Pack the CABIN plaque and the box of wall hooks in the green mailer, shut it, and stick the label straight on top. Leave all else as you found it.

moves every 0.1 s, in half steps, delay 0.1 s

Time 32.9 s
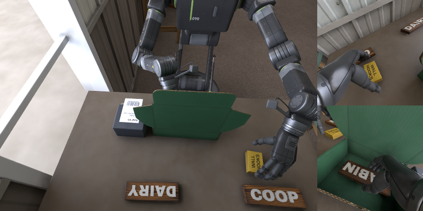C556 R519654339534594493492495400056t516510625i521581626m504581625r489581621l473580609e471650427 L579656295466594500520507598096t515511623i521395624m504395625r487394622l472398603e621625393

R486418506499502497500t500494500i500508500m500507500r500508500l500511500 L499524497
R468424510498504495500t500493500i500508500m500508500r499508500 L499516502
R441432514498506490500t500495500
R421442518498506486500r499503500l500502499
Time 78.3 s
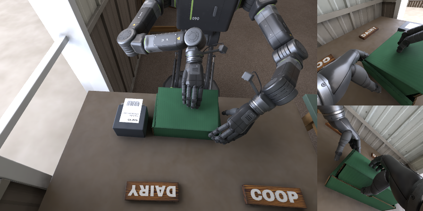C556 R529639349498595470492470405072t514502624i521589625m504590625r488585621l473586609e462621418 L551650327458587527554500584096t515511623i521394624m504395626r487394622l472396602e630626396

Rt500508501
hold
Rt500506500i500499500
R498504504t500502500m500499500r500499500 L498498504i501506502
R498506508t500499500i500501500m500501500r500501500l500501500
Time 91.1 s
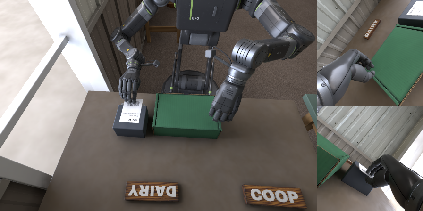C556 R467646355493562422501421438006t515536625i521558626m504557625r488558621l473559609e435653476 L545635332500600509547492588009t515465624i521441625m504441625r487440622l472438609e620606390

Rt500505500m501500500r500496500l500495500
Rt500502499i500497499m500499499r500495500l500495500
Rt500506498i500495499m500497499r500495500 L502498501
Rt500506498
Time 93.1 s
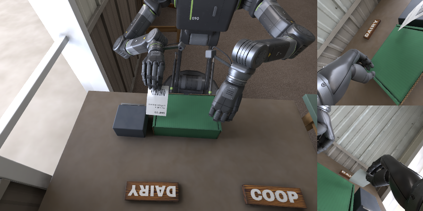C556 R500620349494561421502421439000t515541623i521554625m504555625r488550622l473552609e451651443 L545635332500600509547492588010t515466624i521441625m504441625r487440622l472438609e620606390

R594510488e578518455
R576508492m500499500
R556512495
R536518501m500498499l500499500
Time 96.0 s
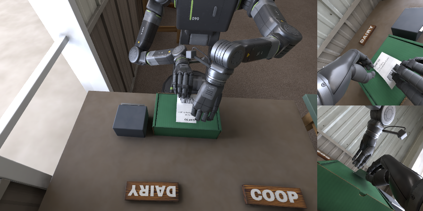C556 R521637353494552415503415448000t515541624i521554625m504554624r488550622l473551609e464665448 L525637334500600510547491588010t515466624i521441625m504441625r487440622l472438609e605604390

R502510505496500500500 L463516506
R501506503 L476520503
R501502503 L490524502
L499522502
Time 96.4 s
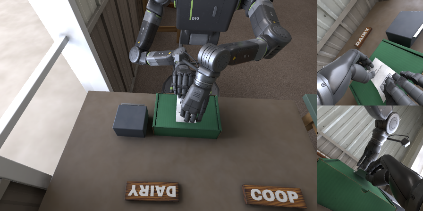C556 R521639353494550414503414450000t515541624i521554625m504554624r488550622l473551609e464666450 L521641334500599511547490588010t515466624i521441625m504441625r487440622l472438609e599606390

L501516503
L501510503
hold
Lm500499501
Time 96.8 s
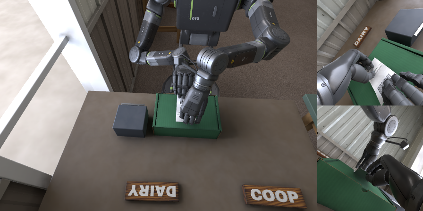C556 R521639353494550414503414450000t515541624i521554625m504554624r488550622l473551609e464666450 L521643334500600510547491588009t515466624i521442625m504441624r487440622l472438609e599607390

hold
Li501498501
Rt500502499i500498499
Rt500501500i500499500 Lm500498502
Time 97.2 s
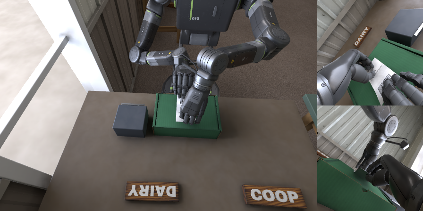C556 R521639353494550414503414450000t515541624i521554625m504553624r488550622l473551609e464666450 L521643334500600510547492588009t515466624i521442625m504442624r487440622l472438609e599607390

Rt500499500i500501500m500501500r500501500l500501500 Li501497501
Rt500499500i500502500m500502500r500502500l500502500
Rt500498500i500502500m500503500r500503500l500503500 Li500496501m499497502
Rt500497500i500503500m500503500r500503500l500503500
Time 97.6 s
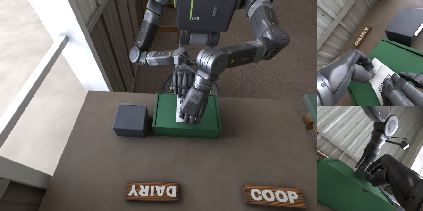C556 R521639353494550414503414450000t515540624i521555625m504555624r488552622l473553609e464666450 L521643334500600510547492588009t515466624i521442625m504442625r487440622l472438609e599607390

Rt500492500i500506500m500506500r500507500l500506500
Rt500489500i500508500m500507501r500511500l500509500 Li500496501
Rt499489500m500506501r500509500l500507500 Lm500497502
Rt499491500m500504501r500507500l500508500
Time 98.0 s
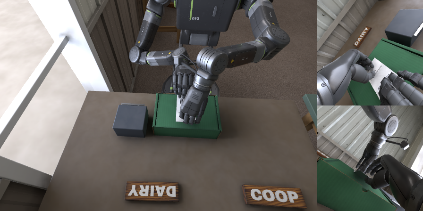C556 R521639353494550414503414450018t516530624i521563625m504562625r488562622l473561609e464666450 L520643334500600510548492588009t515466624i521441625m504442625r487440622l472438609e599607390

Lm500496502
hold
Li500496501
Rt498500500
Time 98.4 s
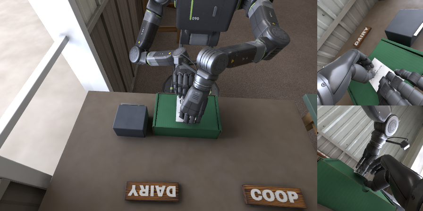C556 R521639353494550414503414450024t516525624i521564625m504564625r488565622l473566609e464666450 L521643334500600510547492588009t515466624i521441625m504441625r487440622l472438609e599607390

Rt498501500
R501496507t498502500 Lm500496502
R502496514t499503500
R502494522t499503500
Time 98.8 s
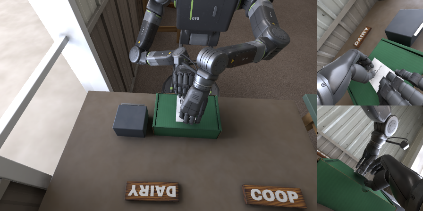C556 R521639354494550414503414450022t514527624i521564625m504564625r488565622l473566609e464666450 L521643334500600510547491588010t515466624i521441625m504441625r487440622l472438609e599607390

R502494526t501503500 Lm501495502
R502494522
R501496516 Li501497501
R501498507 Lm500495503
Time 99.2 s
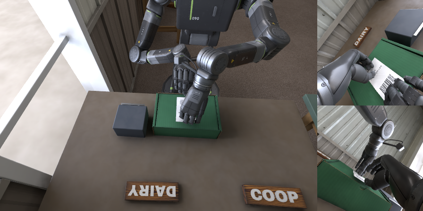C556 R522638358494550414503414450019t515529624i521564625m504564625r488565622l473566609e463667452 L521642334500600510547491588010t515466624i521440625m505441625r487440622l472438609e599607390

hold
R502498501
hold
R501498503 L504508502i500497501
R502496514 L506508501m499495502
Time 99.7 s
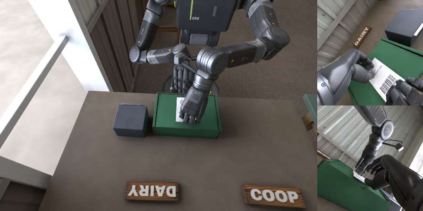C556 R522638359494550414503414450019t515529624i521564625m504564625r488565622l473566609e463667452 L521642334500600510547492588010t515466624i521440626m505441625r487440622l472438609e599607390

R501498528e492502512 L510508498
R499504542502498501500e484502523 L516508495i500498501
R491514547505496498500e472500533 L522508493
R478528543513492497500 L525508495501498498500
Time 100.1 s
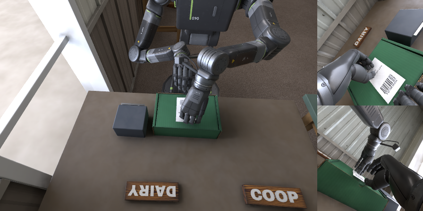C556 R521639365495551414504414449019t515529624i521564625m504564625r488565622l473566609e460668457 L522642333500600510548492587010t515466624i521440626m504440625r487440622l472438609e600607390

R466542530520488497500 L522510500i499498500
R459548519522488496500 L518510509i499499500
R460548513521488495500 L514510516
R471534503515490497500 L510510523
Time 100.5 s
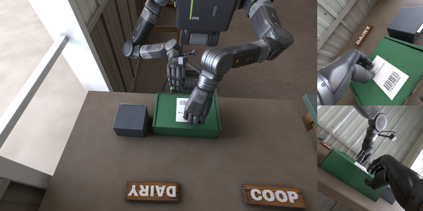C556 R514648371503562422505422438019t515529624i521564625m504564625r488565622l473566609e448663466 L524642334500600509547492588012t515466624i521438626m504438626r487440622l472438609e604608390

R483522493510494498500 L508512529i500502500m500499502
R494508490 L506512537i500502499m500500501
R499500493 L506512541i501502499
R502498496500500500500 L506510548m500500501
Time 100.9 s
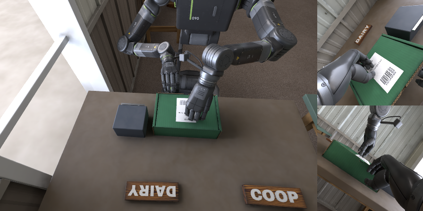C556 R511652370507566426507425434019t515529624i521564625m504564625r488565622l473566609e445661467 L526643340500600509547492588011t515466624i521441625m504439625r487440622l472438609e608609390

L507510551m500500502e524506501
L506510553
Rm501502501 L505508552m500500502
L504504545
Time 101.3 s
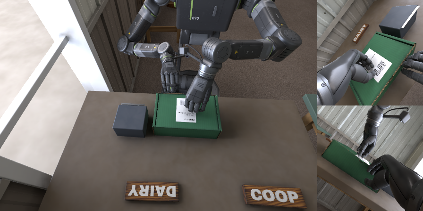C556 R511652370507566425507425434019t515529624i521564625m504563625r488565622l473566609e445661467 L526643349500600509547492588010t515466624i521441625m504441626r487440622l472438609e612610390

L502498535
L497490510
L489484483m500499500
Rm500502500 L477482452
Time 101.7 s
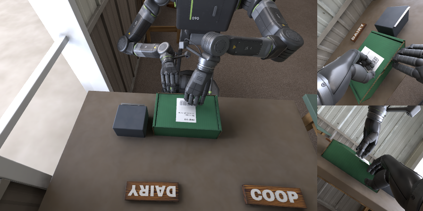C556 R511652370507566425507425434019t515529624i521564625m505564625r488565622l473566609e445661467 L526642353501600510547491588010t515466624i521441625m504440627r487440622l472438609e611609390

L469486434m500500498
Rm499502500 L466494426
L469502430
Rm499501501 L477510448
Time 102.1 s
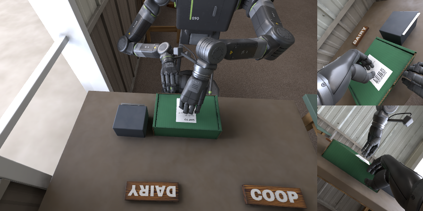C556 R511652370507566426507425434020t515529624i521564625m504565625r488565622l473566609e445661467 L518641337501599511547490588010t515466624i521441625m504440625r487440622l472438609e598606390

L487512469
L496512491
R502498501 L502510510
Rm500499500 L504508527e522504498
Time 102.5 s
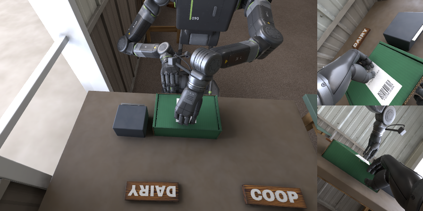C556 R511652370507566425507425434020t515529624i521564625m504566626r488565622l473566609e445661467 L516643334500600510547491588010t515466624i521441625m504440625r487440622l472438609e594607391

L505508539m500500501
L506508546i499499501
Rm500499499 L506508550
L506508553
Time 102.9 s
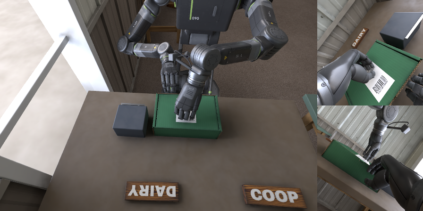C556 R511652370507566426507425434020t515529624i521564625m504565626r488565622l473566609e445661467 L517643341500600509547492588010t515466624i521440625m504441625r487440622l472438609e600608390

L506510553m501500501
L506510553
L505510552503500499500
L505510543i501501499m500499500
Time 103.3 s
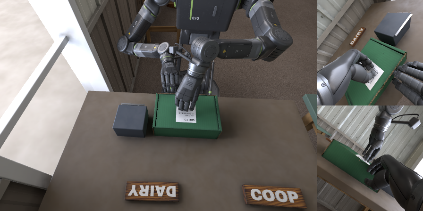C556 R511652369507566426507425434019t515529624i521564625m504564625r488565622l473566609e445661467 L517643350500600509547492588010t515466624i520440626m505442626r487440622l472438609e604609390

L504508531
L504508518
hold
Lm499498501
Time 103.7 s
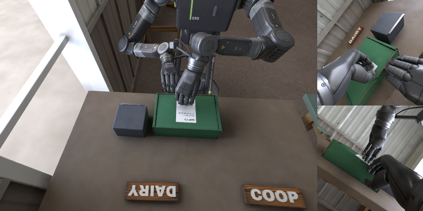C556 R511652370507566426507425434019t515529624i521564625m504564625r488565622l473566609e445661467 L517643355500600509547492588009t515466624i521441625m504441625r487440622l472438609e605610390

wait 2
Li500500501
Lm500498502
R504498502
hold
Li500499500
Li500498500
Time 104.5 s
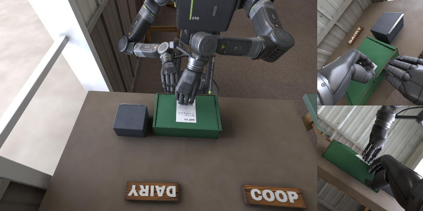C556 R511652370507566426507425434019t515529624i521564625m504564625r488565622l473566609e445661467 L517643355500600509547492588009t515466624i521441625m504441625r487440622l472438609e605610390

hold
R500494504t500494500i500506500m500507500r500506500l500507500 L505502503t500506500i500491500m500490501r500494500l500494500
R497488510t500488500i500512500m500512500r500511500l500512500 L503492504t500512501i500484500m501483501r500491500l500489500
R489474512503498499500t500483500i500517500m500516500r500515500l500517500 L508474502499498502500t500516500i500477499m501475500r500485500l499485500
R483458511507498499500t500482500i500518500m500518500r500517500l500518500e469464486 L514456498496498503500t500518500i500479499m501473498r500483500l500485500e514476498
R481442502514496498500t500485500i500514500m500515500r500515500l500514499e464446465 L531446496490494506500t500518500i500484500m500483499r500486500l500482499e534474500
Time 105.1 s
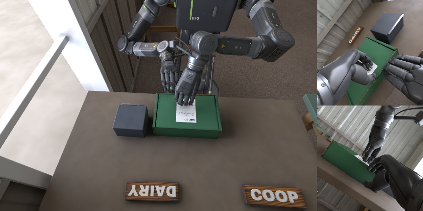C556 R509648371508568427507427432051t515514624i521581625m504580625r488580622l473584610e441657466 L519639355499600509546493588047t515481624i521420625m505418625r487425622l472423610e606608390

R484434487522494496500i500509500e467432447 L548446494483490511500t500515500i500491501m499492500r500486500l501488499
R487430473530492495500 L563450492478486516500m499499501r500490500
R487426469531490496500 L569450488477484518500
R487426469531488496500 L571452489476484519500m500501500
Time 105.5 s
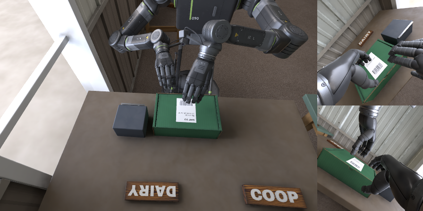C556 R506634367514580442509440420070t515505624i521589625m503589625r488590622l473591608e436643454 L530628352489599494538510592070t515495624i521411626m504410625r487411622l473411609e620606390

R486430470530490495500 L568454490476486517500
R490442477525492495500 L558462492479488514500
R496462487517494498500 L544470493486490511500
R498478495510496498500 L529482497490494506500
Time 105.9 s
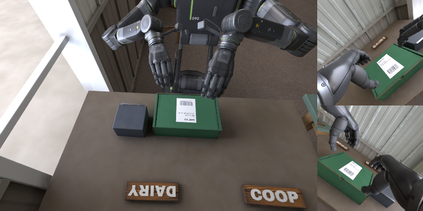C556 R503623363519588458512455412070t515504624i521589625m503589625r488590622l473591608e435631445 L541620349479595478527527592070t515496624i521411626m504410625r487411622l473411609e632607393

hold
R500496500 L502496501
hold
hold
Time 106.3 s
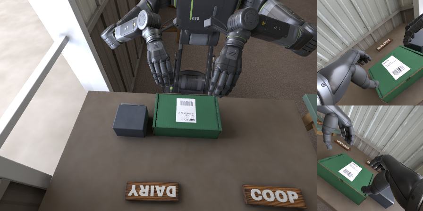C556 R503622362520589459513456411070t515504624i521589625m503589625r488590622l473591608e435630444 L543619349479595476526529592070t515496624i521411626m504410625r487411622l473411609e634607394

hold
hold
hold
hold
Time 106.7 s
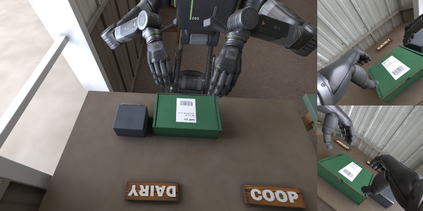C556 R503622362520589459513456411070t515504624i521589625m503589625r488590622l473591608e435630444 L543619349479595476526529592070t515496624i521411626m504410625r487411622l473411609e634607394

hold
hold
hold
hold
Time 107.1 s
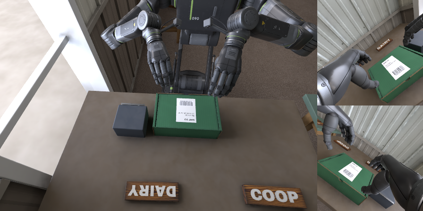C556 R503622362520589459513456411070t515504624i521589625m503589625r488590622l473591608e435630444 L543619349479595476526529592070t515496624i521411626m504410625r487411622l473411609e634607394

done
